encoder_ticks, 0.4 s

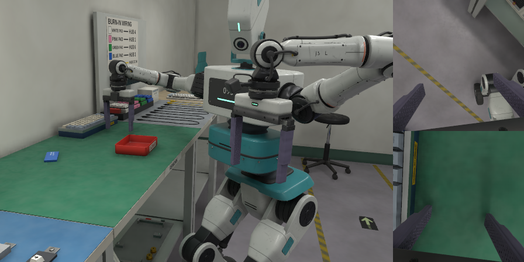R joints 110 107 -95 112 -90 105 -31, 273 -539 24, 0 0 -100, -58 81 0, 99. L joints -18 122 32 115 122 -87 38, 367 328 123, 0 0 -100, 0 -100 0, 128. Torso joints 205. Base. Camera 966 826 403, -62 -74 -25, -77 63 3
3299,3265,968,3319,1022,3247,1699,99,1843,3433,2414,3356,3433,1062,2480,128,205,0,0,2048

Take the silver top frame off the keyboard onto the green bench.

3291,3244,1026,3297,1042,3294,1699,128,1843,3434,2415,3355,3433,1062,2480,128,205,0,0,2048
